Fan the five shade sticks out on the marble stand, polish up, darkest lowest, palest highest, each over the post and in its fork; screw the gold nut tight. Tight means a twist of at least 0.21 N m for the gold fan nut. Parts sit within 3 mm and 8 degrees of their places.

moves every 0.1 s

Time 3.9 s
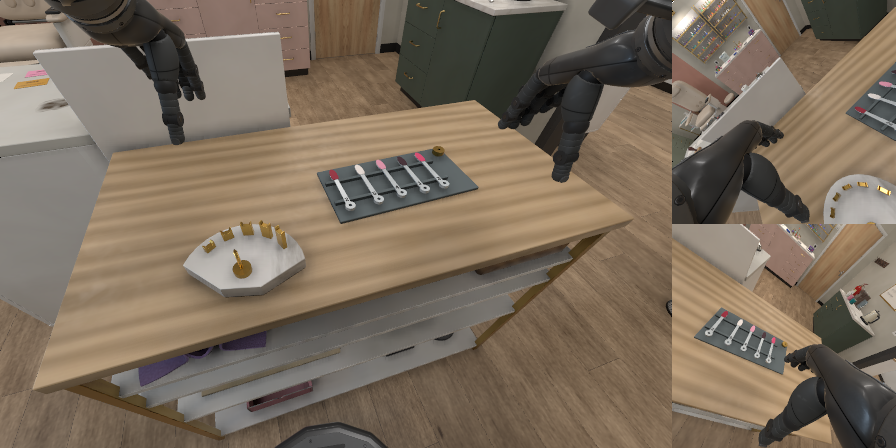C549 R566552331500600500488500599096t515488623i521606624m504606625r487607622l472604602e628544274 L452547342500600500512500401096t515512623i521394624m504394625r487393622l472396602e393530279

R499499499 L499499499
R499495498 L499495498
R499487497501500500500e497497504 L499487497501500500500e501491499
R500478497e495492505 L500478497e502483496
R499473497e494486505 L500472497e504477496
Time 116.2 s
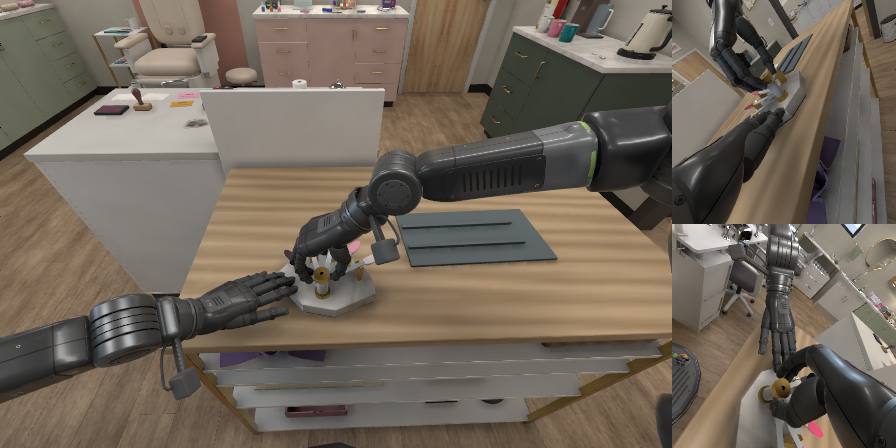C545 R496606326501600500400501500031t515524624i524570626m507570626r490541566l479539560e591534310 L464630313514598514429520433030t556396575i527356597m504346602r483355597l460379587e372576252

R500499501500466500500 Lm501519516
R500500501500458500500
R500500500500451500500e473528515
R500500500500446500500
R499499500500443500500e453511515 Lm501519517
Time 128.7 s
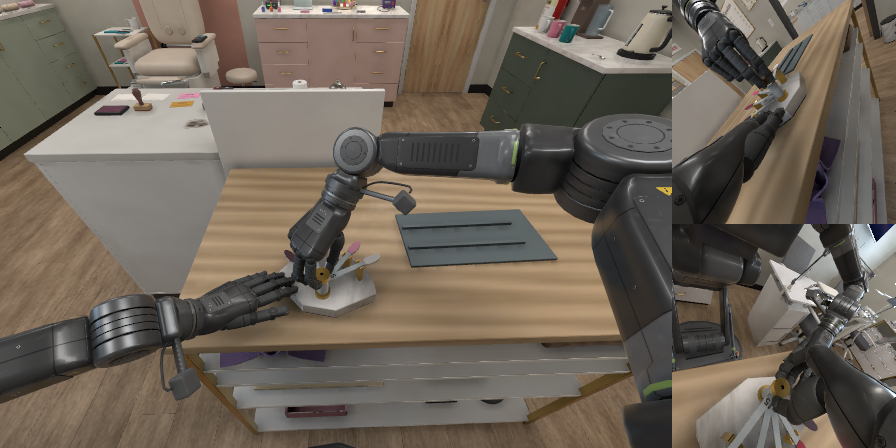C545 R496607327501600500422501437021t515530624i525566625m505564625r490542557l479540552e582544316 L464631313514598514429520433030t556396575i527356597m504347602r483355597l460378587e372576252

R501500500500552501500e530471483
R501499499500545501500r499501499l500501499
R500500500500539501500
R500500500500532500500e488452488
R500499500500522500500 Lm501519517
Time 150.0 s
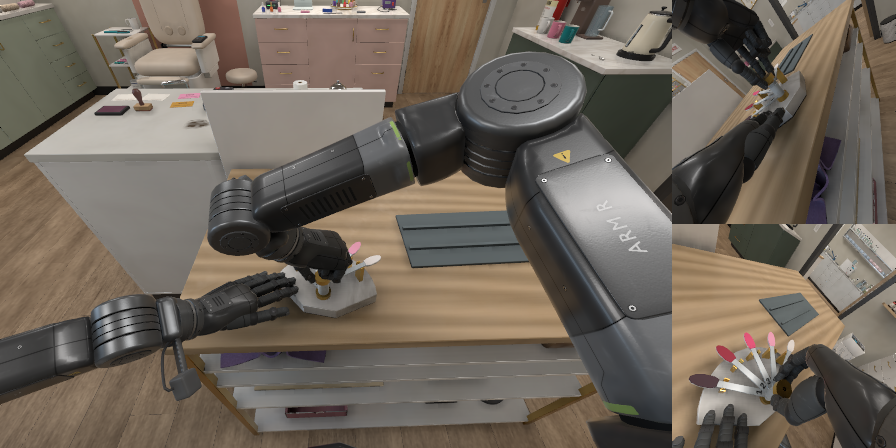C545 R496608327500600501592499539019t517530624i524562624m506565625r490543556l478542551e544531316 L464631313514598514429520433030t556396575i527356597m505347602r483355597l460379587e372577252

R502499498500509500500e494494497
R502499498499509500500
R502499497499509501500 Lm499517516
R502499497499506501500i498489496
R502499497500503500500
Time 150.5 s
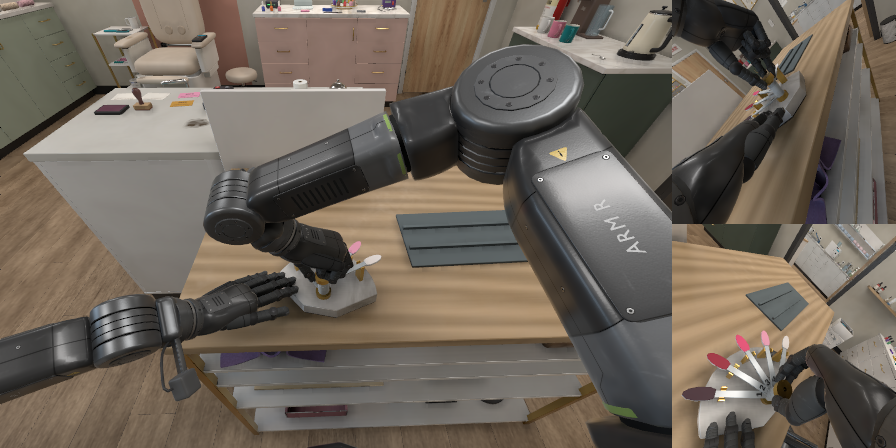C545 R496607327500600500597500525019t515530624i524561624m506566625r490543556l478542551e543530315 L464631313514598514429520433030t556396575i527356597m505346602r483355597l460378587e372576252

hold
hold
R501500497499509500500e492490495 Lm499518516
R502500497499518500500e478468483
R502500497499523500500e468458474
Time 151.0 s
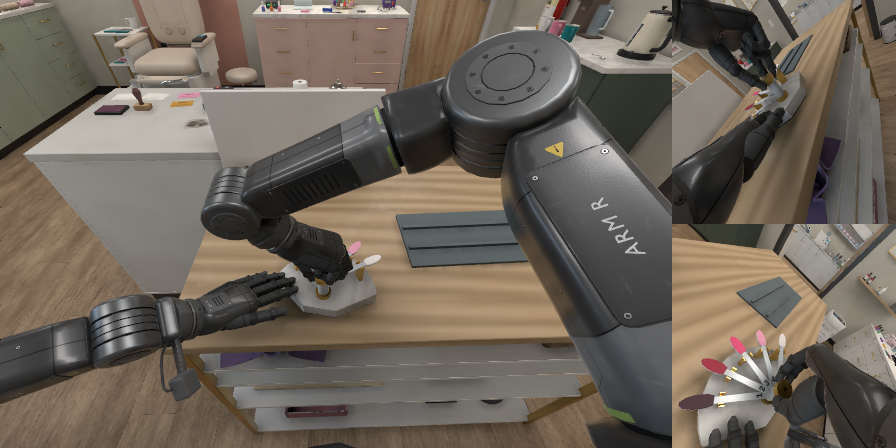C545 R496608327501600500599499513019t514530624i524561624m506566625r490543556l478542551e538525312 L464631313514598514429520433030t556396575i527356597m504347603r483355597l460378587e372576252

R501499497500522501500e468466474 Lm499517515
R501499497500515501500
Re493493493 Lm499517515
Rm500482492
R501499497 Lm499518515
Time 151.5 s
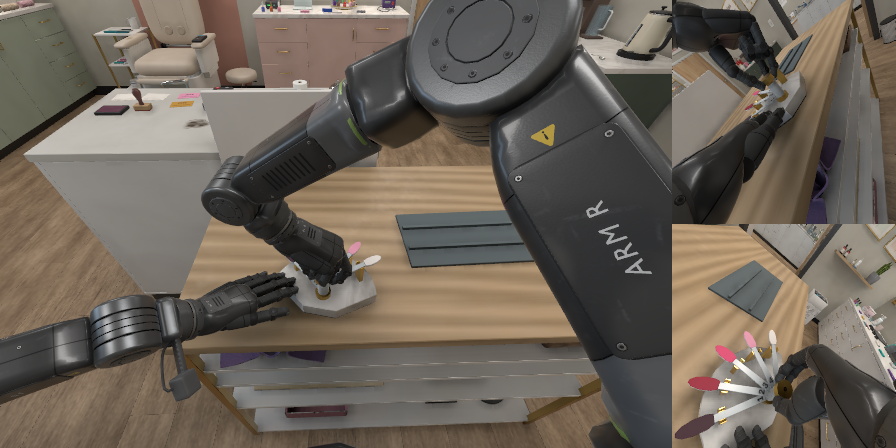C545 R496608327500600501600500492019t513530624i524561624m506567625r490543556l478542551e529516305 L464631313514598514429520433030t556396575i527356597m504347602r483355597l460378587e372577252

R501499499500500500500 Ll500498497
Rt509530487
hold
Lm500518515
R501499500500500500500
Lm500519516
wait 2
Rt510529488
Rt505514496i499495498m499491497 Lm500519517
Rt499500500i500501500m500499500
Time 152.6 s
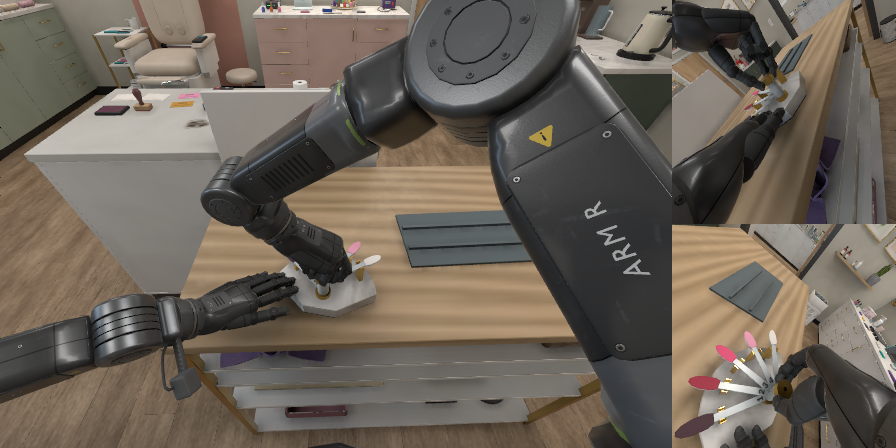C545 R496608327500600501600500493019t514530624i524561624m507567625r490543556l478542551e529516306 L464631313514598514429520433030t556396575i527356597m504347602r483355597l461379587e372577253

Rt500499500m500501500
Rt500499500i500502500m500502500
Rt501499500i500502500m500502500 Lm500519517
Rt501498500i500503500m500503500
Rt501493500i500508501m500505500r500499502l500499501 Lm500518517
Rt501494500m499503499r500498506l500498505
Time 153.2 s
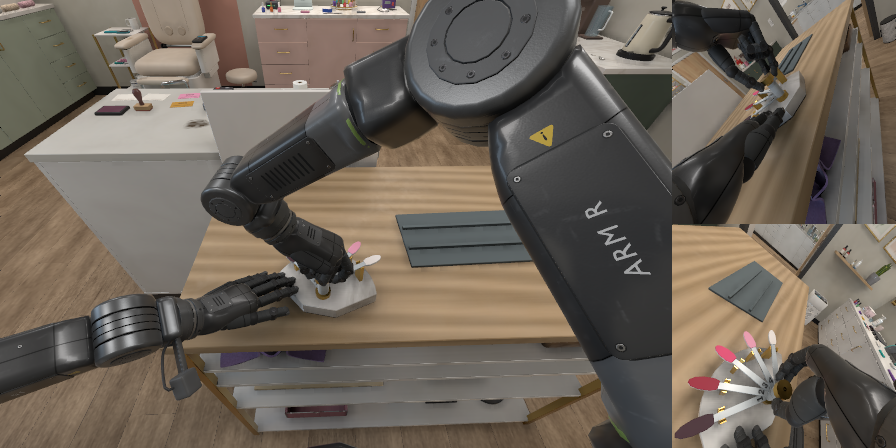C545 R496607327500600501600500492029t514525624i524566625m507571626r490543556l478542551e529516306 L464631313514598514429520433030t556396575i527356597m504347602r483355597l461379587e372577253

Rt501496500m499500499r500499504l500498504
R501500500i499502500r500501505l501499506 Lm500518516
Rm500499500r500499505 Lm500517516
Rl501500504
Rr500499503l500500502
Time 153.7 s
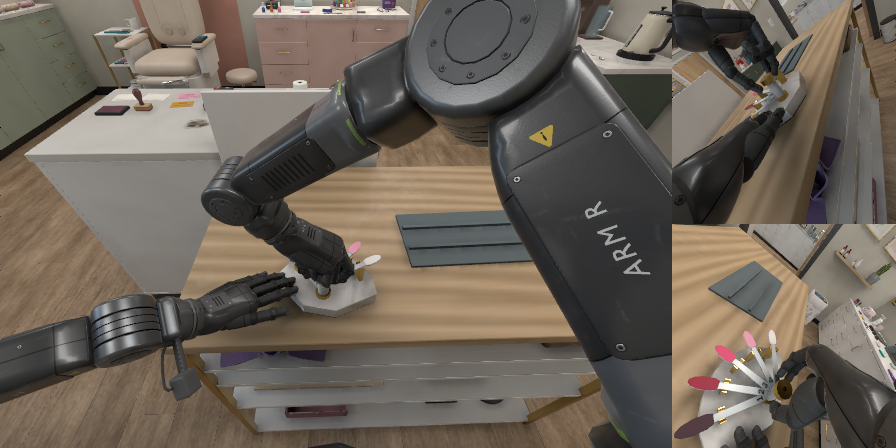C545 R496608327500600501600500492035t514521624i524572625m506572625r490540564l479540558e529516306 L464631313514598514429520433030t556396575i527356597m504346602r483355597l461379587e372577253

Rr500500502 Lm501518516
R501496499 L499504498m501519516
R501491498499500500500 L499498498
R502482497 L498490498m500517514
R504473495e512488497 L498480497
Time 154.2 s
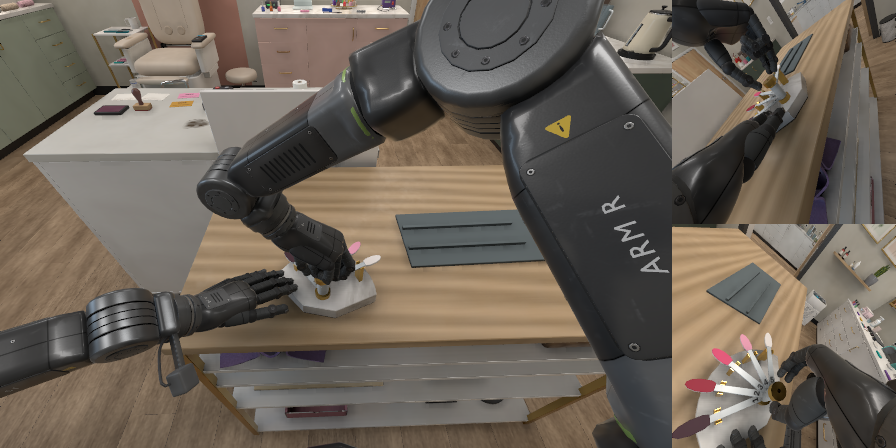C545 R496603326500600500600500492036t514521624i523572625m506572625r490540566l478539559e530514304 L463627312512598512429517432026t556396575i527356597m505355610r483355597l461379587e372575253

R509466489e517478492 L492470491
R516463481e518469485 L486463484m500508506
R522463475500501500500e519462477 L480462479m500490493
R525468471e519464474 L478467476m500487490
R523475473e518470476 L479473478m500488490
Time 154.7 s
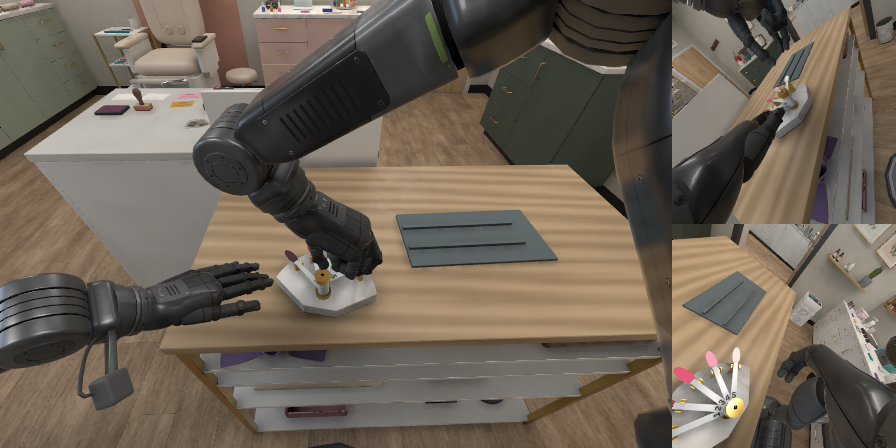C545 R505585315500600501600500492036t514521624i523572625m506572625r490540566l478539559e540498296 L454611304511599511429515432027t556396575i527356597m505353609r483355597l461378587e367564242

R519481478e515477480 L483479482m500492492
R514487486e511485486 L489486487m500494494
R510491491e507491491 L493491493m500496496
R506495495e504495495 L496495497
L499498499
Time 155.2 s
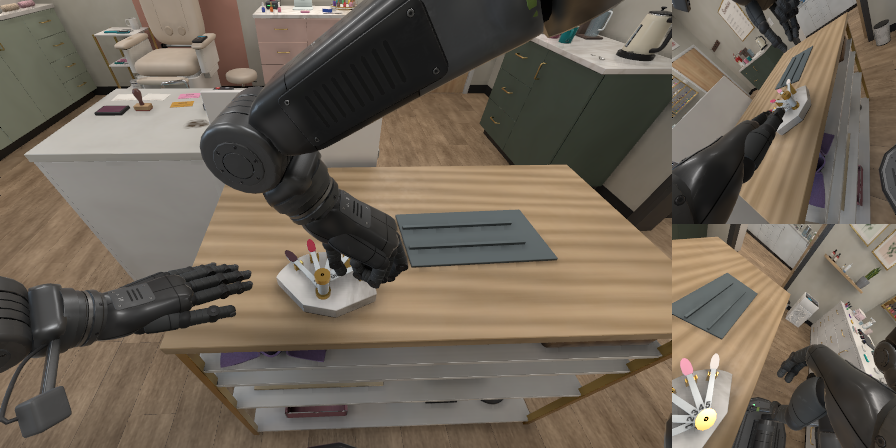C545 R510580309500600500600500491036t514521624i523572625m506572625r490540566l478539559e546490289 L449605299511599511429515432030t556396575i527356597m505347602r483355597l460378587e364558231

hold
hold
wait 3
L502500501
L502500502
hold
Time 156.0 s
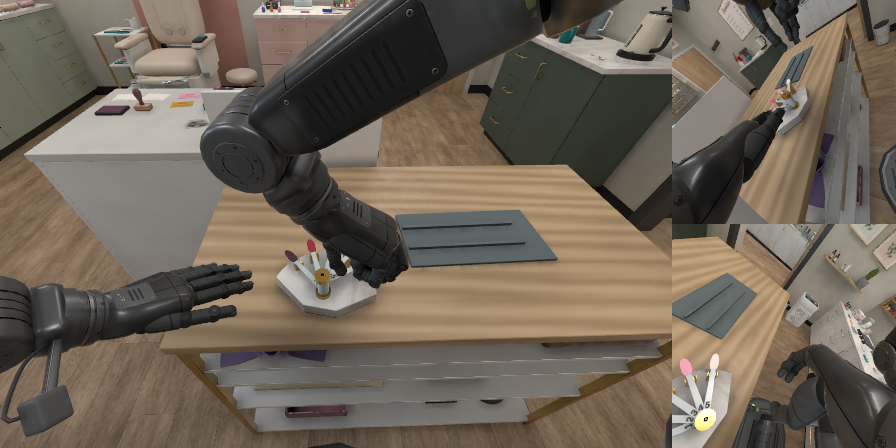C545 R510580309500600500600500491036t514521624i523572625m506572625r490540566l478539559e545490289 L449605299511599510429515432030t556396575i527356597m505347602r483355597l460378587e365558232

L501499500
hold
hold
hold
hold
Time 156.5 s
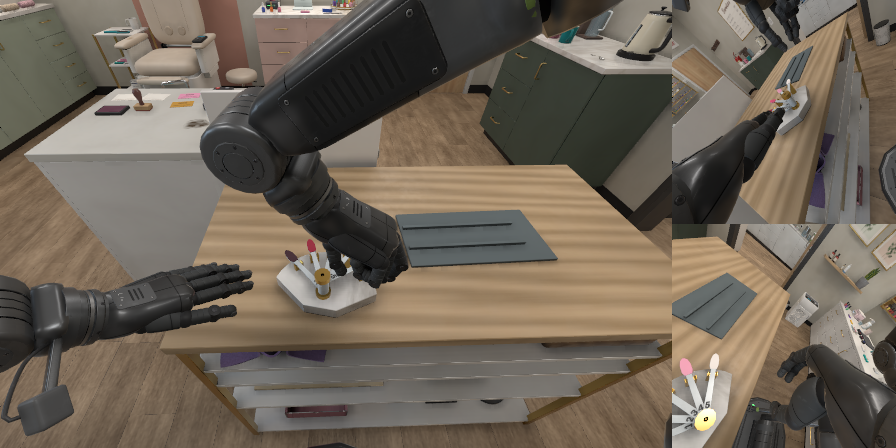C545 R510580309500600500600500491036t514521624i523572625m506572625r490540566l478539559e545490289 L449605299511599510429515432030t556396575i527356597m505347602r483355597l460378587e364558231

hold
hold
hold
hold
hold
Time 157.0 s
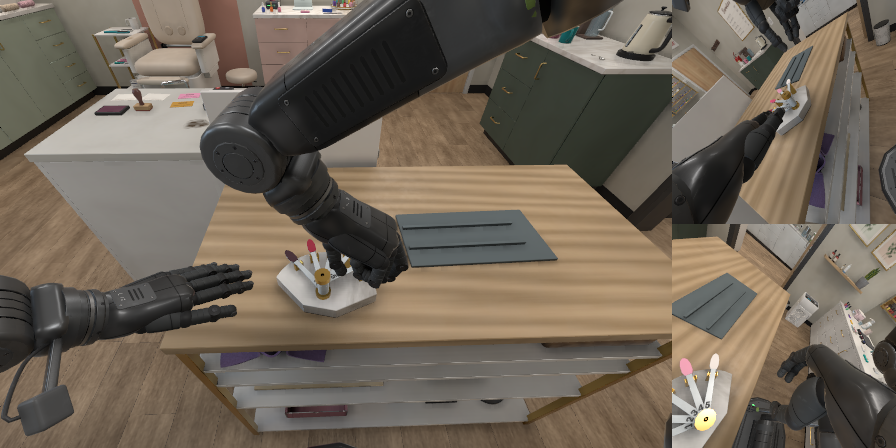C545 R510580309500600500600500491036t514521624i523572625m506572625r490540566l478539559e545490289 L449605299511599510429515432030t556396575i527356597m505347602r483355597l460378587e364558231

done
